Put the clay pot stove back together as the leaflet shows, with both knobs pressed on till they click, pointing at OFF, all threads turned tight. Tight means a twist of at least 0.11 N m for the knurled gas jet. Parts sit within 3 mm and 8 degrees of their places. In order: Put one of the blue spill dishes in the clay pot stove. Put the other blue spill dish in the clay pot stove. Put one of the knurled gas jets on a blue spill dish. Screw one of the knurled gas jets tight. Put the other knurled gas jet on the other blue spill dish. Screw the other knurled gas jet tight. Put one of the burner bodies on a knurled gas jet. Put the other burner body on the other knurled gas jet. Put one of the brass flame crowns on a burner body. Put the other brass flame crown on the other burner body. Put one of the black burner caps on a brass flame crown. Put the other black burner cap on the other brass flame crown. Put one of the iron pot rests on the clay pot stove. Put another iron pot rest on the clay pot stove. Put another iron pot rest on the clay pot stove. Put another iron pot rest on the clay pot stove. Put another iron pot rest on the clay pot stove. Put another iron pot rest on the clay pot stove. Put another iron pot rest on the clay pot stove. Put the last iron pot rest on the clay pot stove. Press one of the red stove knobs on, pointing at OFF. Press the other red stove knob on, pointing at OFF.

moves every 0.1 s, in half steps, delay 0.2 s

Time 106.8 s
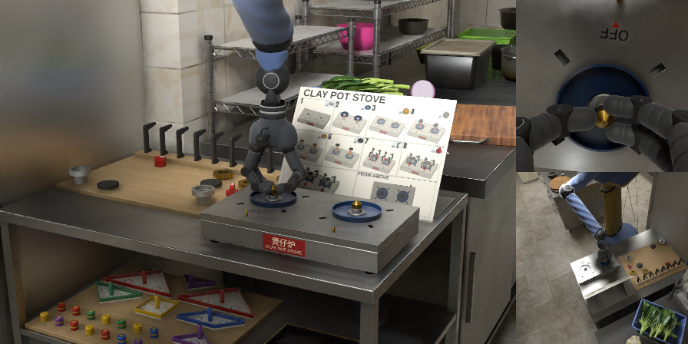C517 R505643683500600500419500559007t500483658i515510660m485515660e482496594

R496496501500598500500
R496496501500598500500
R496496501500596500500
R496496501500596500500
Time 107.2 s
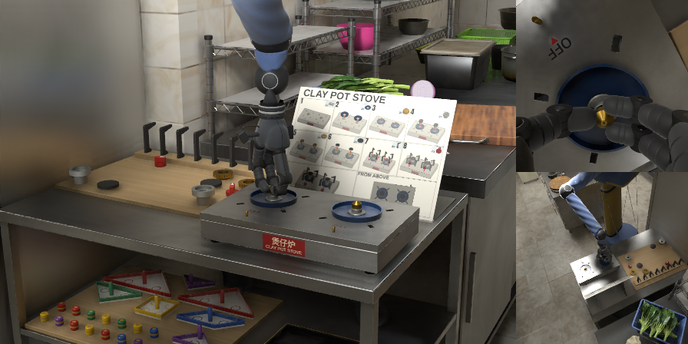C517 R505643683500600500489500599007t500483658i515510660m485515660e482496594

R498496502500596500500e498506510
R498496502500596500500
R498496502500598500500
R498496502500598500500
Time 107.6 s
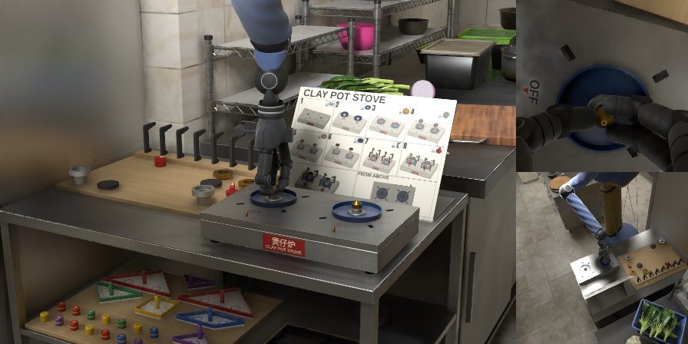C517 R504643683500600500550500587007t500483658i515510660m485515660e482497594

R498496502500596500500t500503499i500498499m500495497
R498496502500596500500t500501500i500499500m500499500
R498496500500584500500t500499500i500501500m500501500e498506510
R498496500500548500500t500497500i500503500m500503500
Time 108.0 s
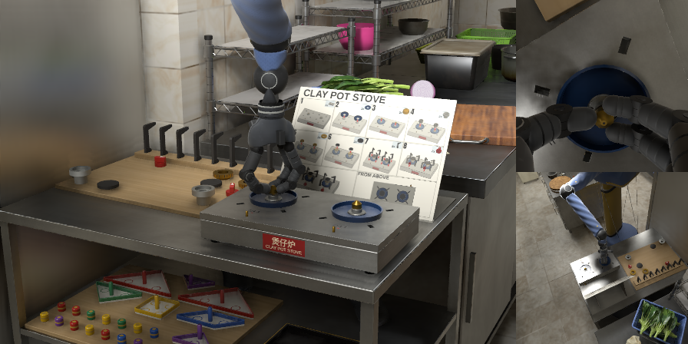C517 R504644684500600500595500531008t500483659i515510660m485515660e482497595

R498498498500516500500t500496500i500504500m500504500
Rt500495500i500510499m500505499
Ri500511500m500505500
Rt500499500i500507500m500501500
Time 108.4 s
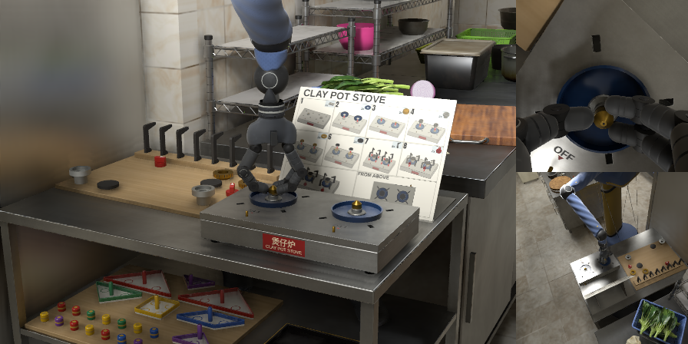C517 R504644684500600500600500509016t500479659i515514660m485519660e482497595

R496496497500498500500t500501500
R496494497500470500500i500499500
R498494498500432500500i500499500
R498494498500410500500
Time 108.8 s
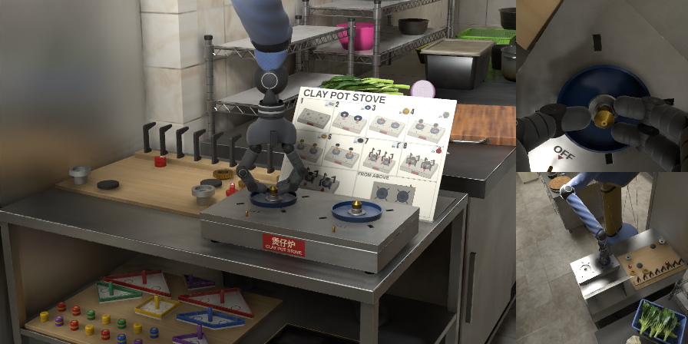C517 R504643684500600500597500525020t500478659i515521660m485521660e482497595

R498496498502404500500
R497496495502404500500e499504504
R499496496500404500500
R500496498500404500500
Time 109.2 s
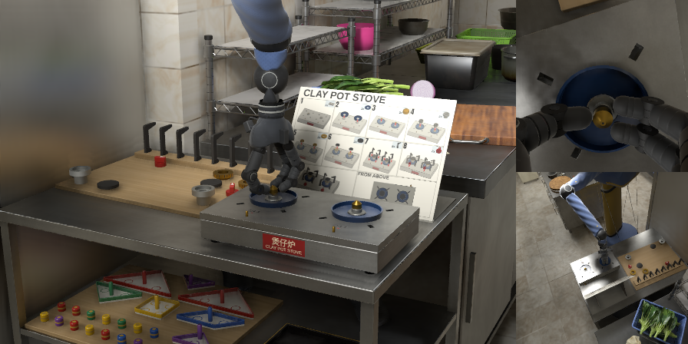C517 R504643683500600500564500577020t500478659i515520660m485521660e482497594

R499498496500404500500
R499496496500404500500
R501496496500404500500
R500496498500404500500e498504510
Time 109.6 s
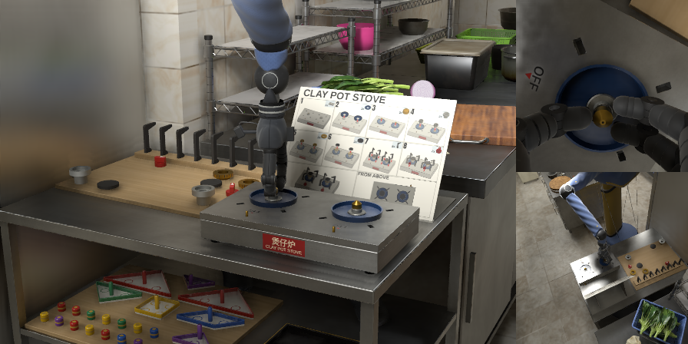C517 R505643683500600500496500600020t500478659i515520660m485520660e482496594

R500496500500402500500
R500496500500404500500
R498496498500404500500
R498496498500404500500
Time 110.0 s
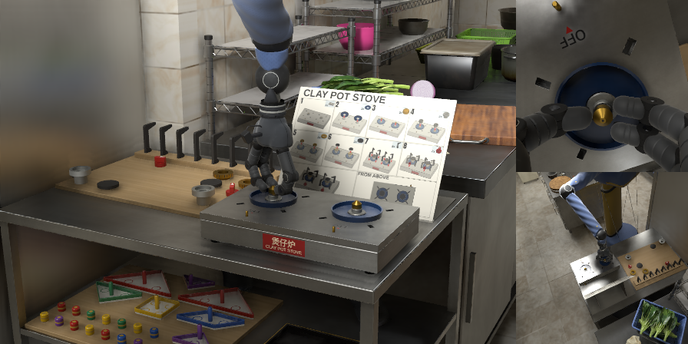C517 R505643683500600500430500572020t500478659i515520660m485520660e482496595

R500496500500404500500
R500496500500404500500
R498496500502404500500
R498498500502404500500
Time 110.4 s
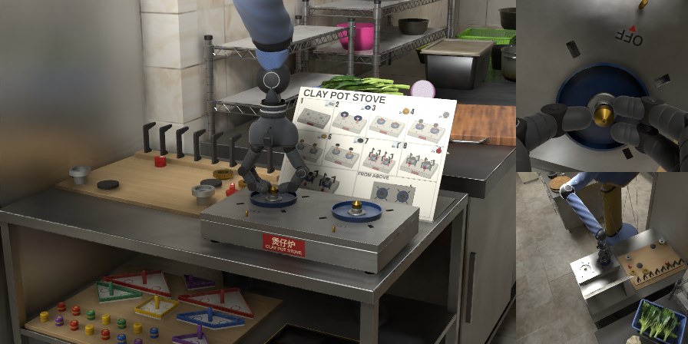C517 R505643683500600500400500507020t500478659i515520660m485520660e482496596

R498496502500404500500
R498496500500404500500
R498496502500404500500
R496496499500404500500
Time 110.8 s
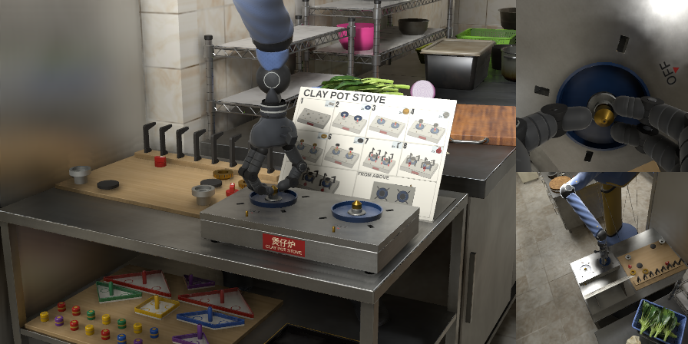C517 R505643684500600500421500439020t500478659i515520660m485520660e482495596

R496496501502404500500
R496496497502404500500
R496496497500404500500
R496496497500404500500
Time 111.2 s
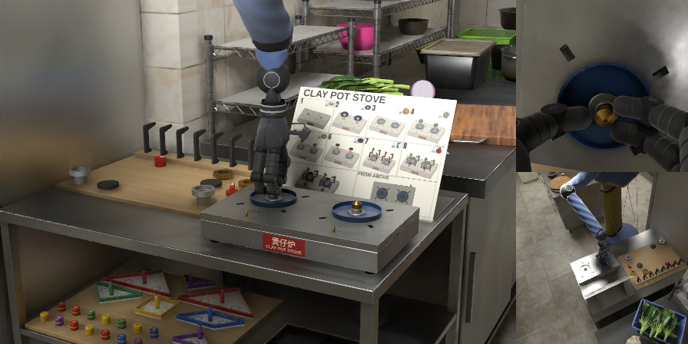C517 R505643684500600500481500402020t500478659i515520660m485520660e482494597

R496496499500404500500t500505500i500495500m500495500
R496496499500404500500
R494498499500404500500i500495500m500495500
R496496497502404500500t500503500i500495500m500500499
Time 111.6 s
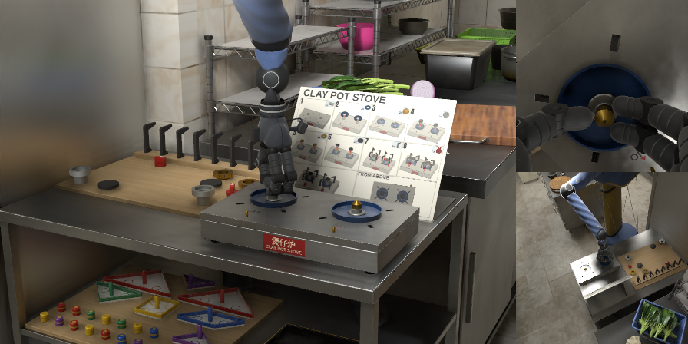C517 R505643684500600500559500419012t500482659i515517660m485517660e482494597

R496496497502406500500t500498500i500495500m500501500
R498496498500426500500t500500499i500499499m500498499
R498498498500464500500t500503497i500499498m500495498
Rt500506496i500497497m500493497
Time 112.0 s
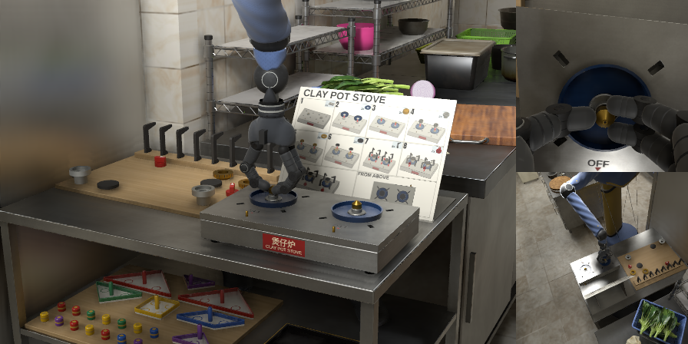C517 R504643684500600500594500467011t500482659i515513660m485517660e482493597

Rm500495498
Ri500497499m500494498
R498496500500522500500t500505498
R498496500500558500500
R500496500500584500500t500506498m500493497
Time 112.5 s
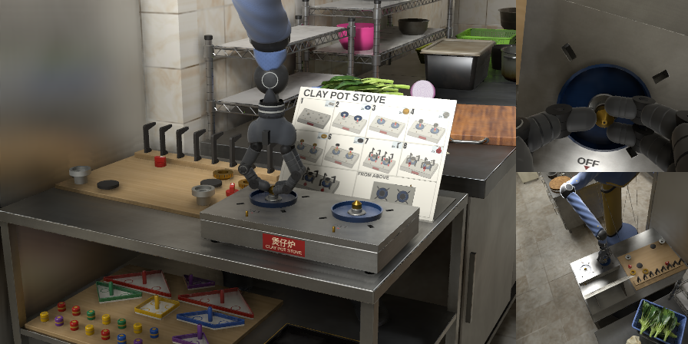C517 R504643684500600500592500462008t500483658i515512658m485516660e482493597

R500496500500594500500
R500496500500594500500i500497500m500492497
R500496500500594500500t500506497
R500498498500594498500
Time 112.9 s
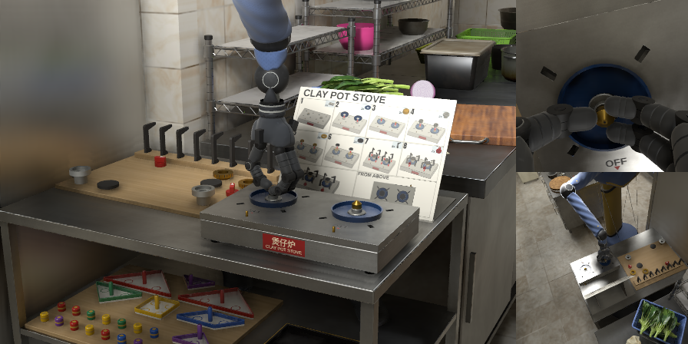C517 R505643684500600500557500418007t500484658i515512658m485516660e482493598

R500498498500594498500t500506497m500491496
R498498498500594500500
R498498498500594500500
R498498498500592500500
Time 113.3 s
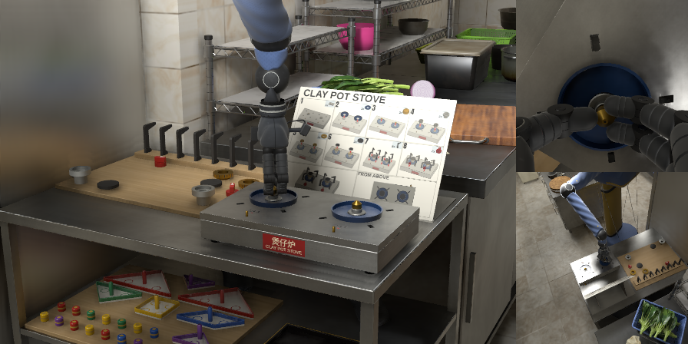C517 R505643684500600500480500402007t500484658i515511659m485516661e482493598

R498498498500594500500
R498498498500594500500
R496498497500594498500e499512504
R496498497498592498500m500491495
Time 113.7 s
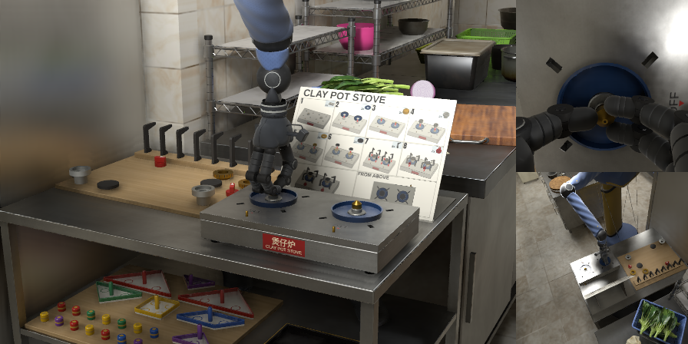C517 R506643684499600500421500438007t500484658i515511659m485515661e482493597

R496498497500592500500
R496498497500594500500
R496498497500594500500
R494498499500594500500
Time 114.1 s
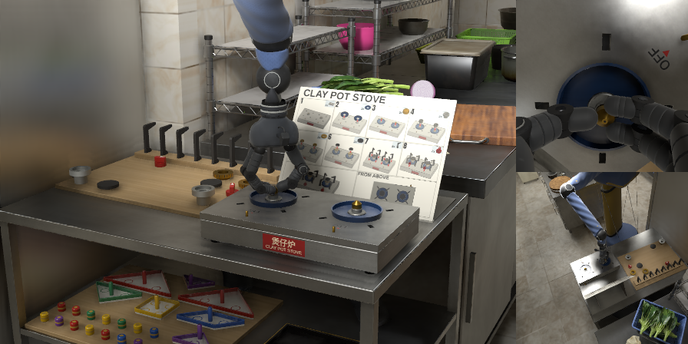C517 R506643683500600500400500495007t500484658i515511659m485515660e482493596

R494498499500594500500
R494498499498594500500
R494498499498594500500
R494498499500592500500
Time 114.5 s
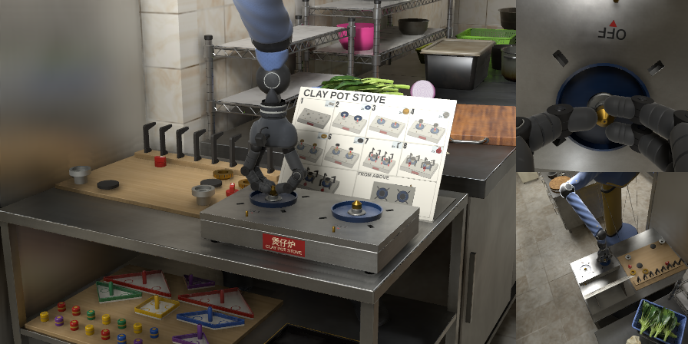C517 R505643683500600500421500561007t500484658i515511659m485515660e482493596

R496498499500594498500
R496498501500594500500
R496498501500594500500
R496498501500594500500
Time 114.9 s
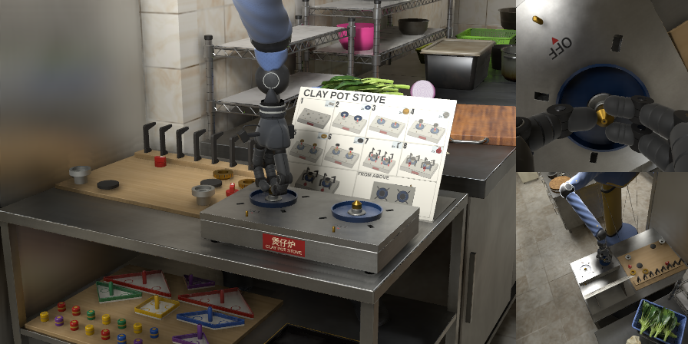C517 R505643683500600500480500598007t500484658i515511659m485515660e482493596

R496498501500594500500
R496498501500594500500
R496498501500594500500i500498500m500491495
R497498504500592500500t500506498
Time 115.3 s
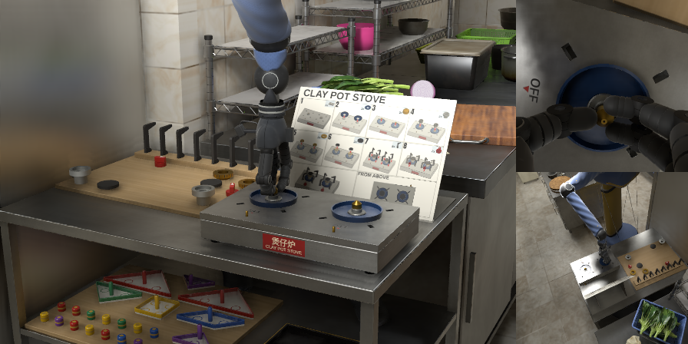C517 R504643683500600500556500583007t500484658i515511659m485515660e482493597

R497498504500594500500t500503499i500499500m500496498
R497498504500594500500t500499500i500501500m500501500
R498498502500572500500t500498500i500502500m500502500
R498498502500534500500t500497500i500504500m500503500
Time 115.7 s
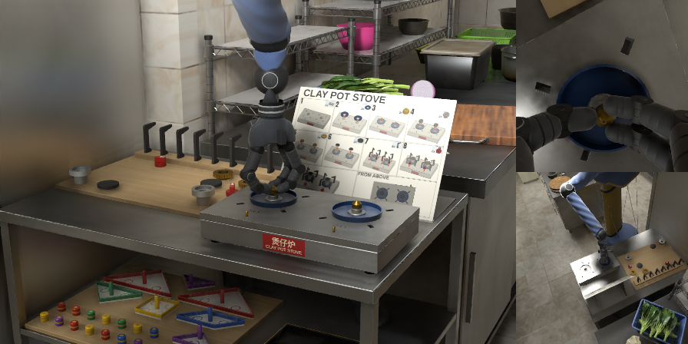C517 R504643683500600500594500535007t500483658i515511659m485515660e482493597

Rt500496500i500505500m500504500
Rt500495500i500509501m500505500
R498496498500500500500t500498500
Rm500502500
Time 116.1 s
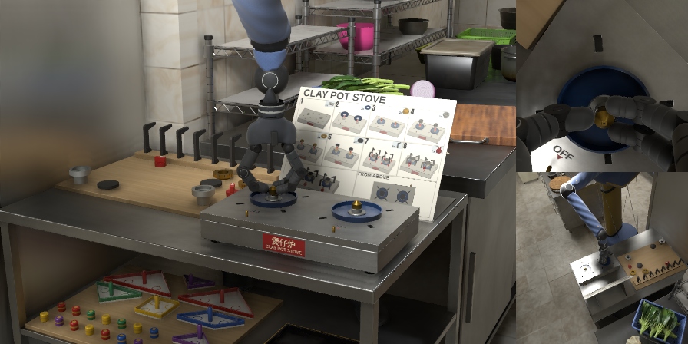C517 R504644684500600500599500512017t500478658i515516659m485520661e482493597

R497496495500478498500m500500499
R497496495500440498500
R499496496500412500500m500499500
R499498496500404502500
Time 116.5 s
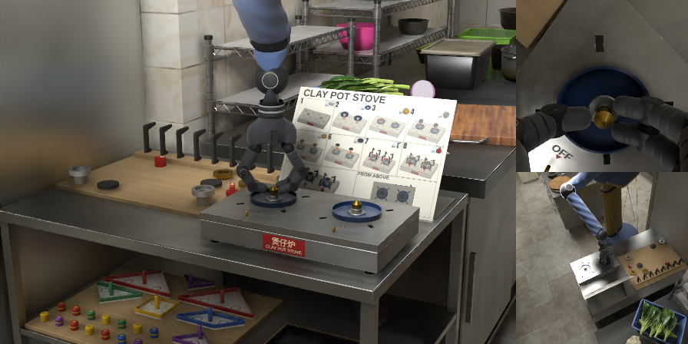C517 R504643684500600500595500532020t500478658i515521660m485521660e482493597

R498496498500404500500
R499496496500404500500
R499496496500404500500
R498496498502404500500
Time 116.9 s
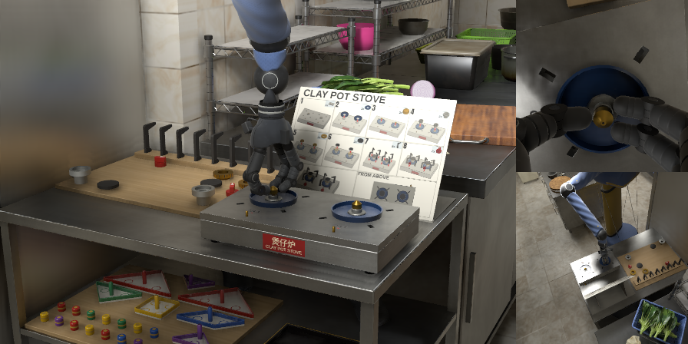C517 R504643683500600500557500582020t500478658i515521660m485521660e482492597

R498496498500404500500
R500496498500404500500
R500498498500404500500
R501498496500402500500
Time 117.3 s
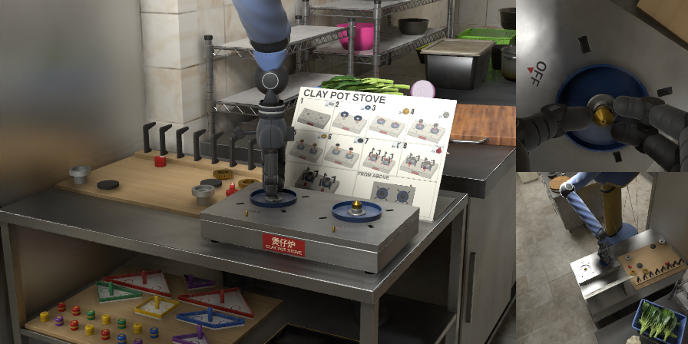C517 R505643683500600500480500598020t500478658i515521660m485521660e482492597

R498496498500404500500
R500496500500404500500
R500496500500404500500
R500496500500404500500
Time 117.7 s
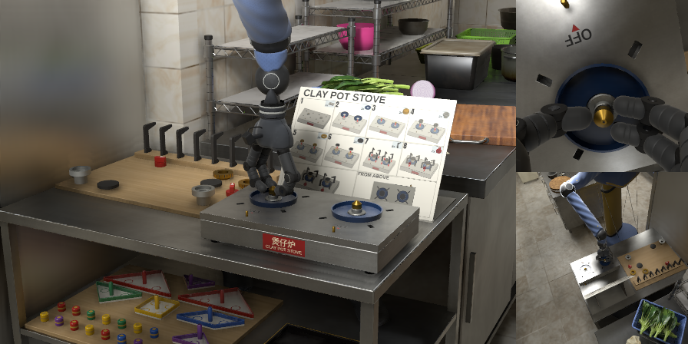C517 R505643683500600500420500559020t500478658i515521660m485520660e482491598

R500496500500402500500
R498498498500404500500
R498496500500404500500
R498496500500404500500
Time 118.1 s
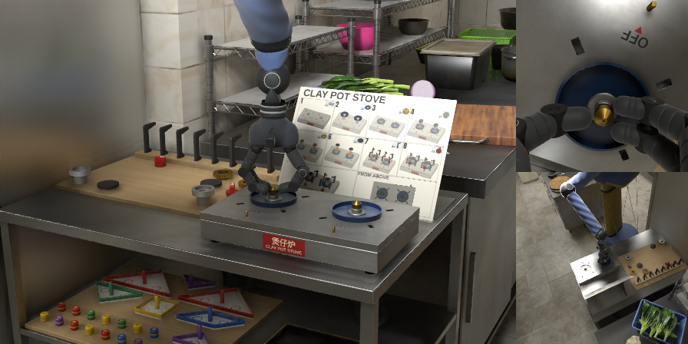C517 R505644683500600500400500491020t500478658i515521660m485520660e482491599

R498496502502404500500
R498496502502404500500
R498496500500404500500
R496496499500404500500
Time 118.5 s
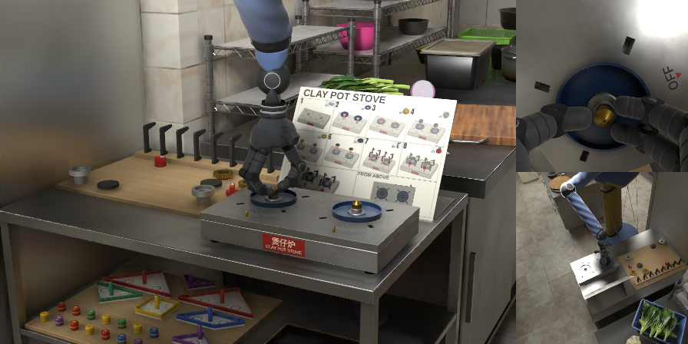C517 R505643684500600500426500433020t500478658i515521660m485520660e482491599

R496496501500404500500
R496498499500404500500
R496496499500404500500
R496496497502404500500t500503500i500497500m500496500
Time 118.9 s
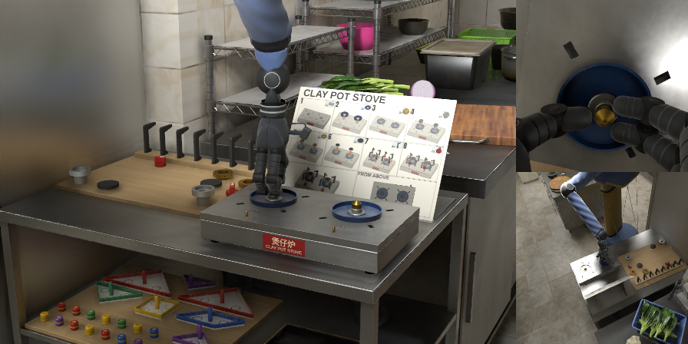C517 R505644684500600500489500401020t500478658i515521660m485520660e482491600

R496496497502404500500t500505500i500495500m500495500
R496496499500404500500m500495500
R494496497500402500500t500504500i500495500m500495500
R496496497500404500500t500498500i500495500m500500499
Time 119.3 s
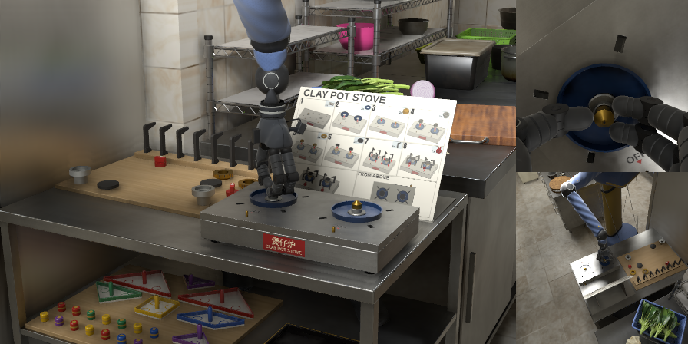C517 R505643684500600500558500418014t500481658i515518660m485517660e482490600

R498496500500420500500i500495500
R498498500500456500500t500499500i500500499m500499500
R496498499500486500500t500503499i500499499m500496499
Rt500506497i500498498m500494498e499520494
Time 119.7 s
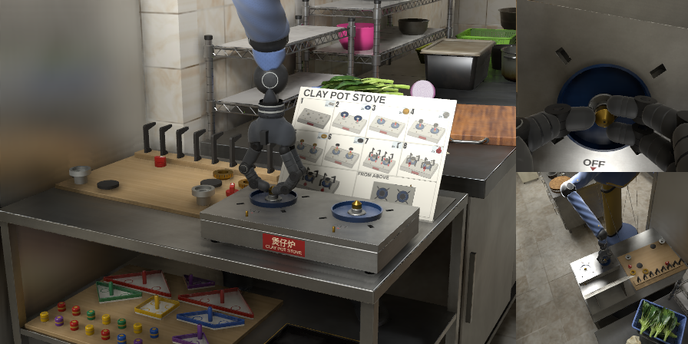C517 R505643684500600500595499469012t500480659i515513660m485516660e482490600

Rt500508496i500495498m500492497e499520494
hold
R498496500
R498496500502516500500m500492496
R498496500502552500500m500491496
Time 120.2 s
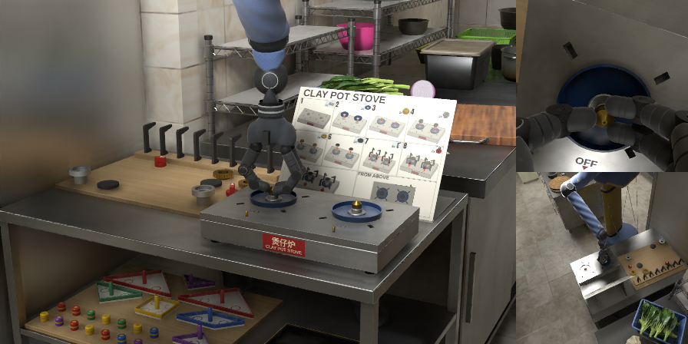C517 R504643684501600500596499470008t500483658i515512659m485516660e482490600

R498498500500582500500
R500498500500592500500
R500496500500594500500
R500496500500594500500
